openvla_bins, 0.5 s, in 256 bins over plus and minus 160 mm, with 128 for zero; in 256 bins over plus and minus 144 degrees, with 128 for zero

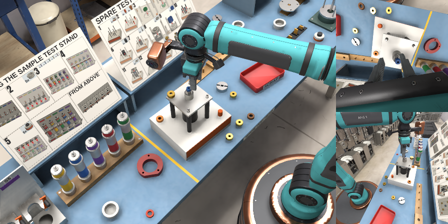R 94 -102 1257, 7 59 80, -39 76 -52, 38. Camera 1216, -7 -59 -80

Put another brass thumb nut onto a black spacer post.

186 149 154 124 99 89 89
